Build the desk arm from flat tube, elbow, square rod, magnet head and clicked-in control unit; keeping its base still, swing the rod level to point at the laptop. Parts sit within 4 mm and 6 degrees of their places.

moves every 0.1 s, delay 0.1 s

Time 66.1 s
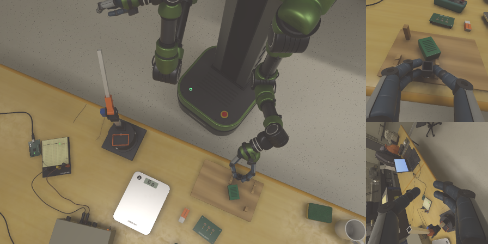C573 R437718410422562512559566547026t500478645i512521646m488521646e485777386 L558830289473562426406500535017t500517646i512483647m488483647e592836400

Lt500494498i500505498m500505498
Lt500482491i500513494m500514494
L500500501t500471484i500521490m500522490
Lt500470482i500523488m500524488
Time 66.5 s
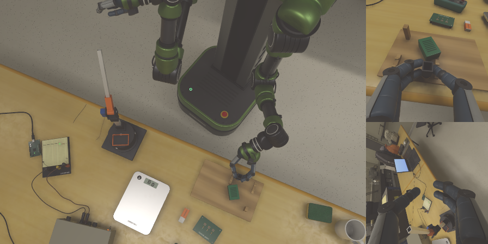C573 R437718410422562512559566547026t500478645i512521646m488521646e485777386 L558830289473562426406500535014t500515645i512485646m488485646e592836400

Li500524488m500525488
Lt500472484
Lt500473485i500525488
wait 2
L500491501
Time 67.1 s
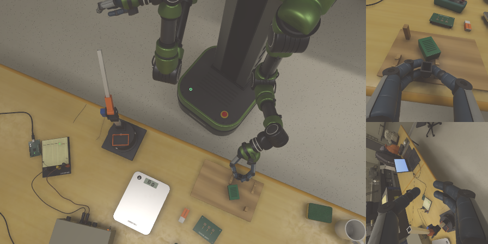C573 R437718410422562512559566547026t500478645i512521646m488521646e485777386 L558830289473562426406500535013t500514644i512485646m488485646e592836400

L500483501
L500475501
L500472501
L500474501
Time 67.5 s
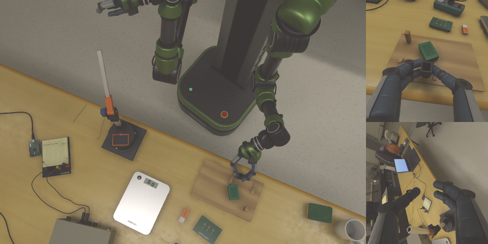C573 R437718410422562512559566547026t500478645i512521646m488521646e485777386 L558825289473562426406500535013t500514644i512485646m488485646e592836398

L500479501
L500487501
hold
hold
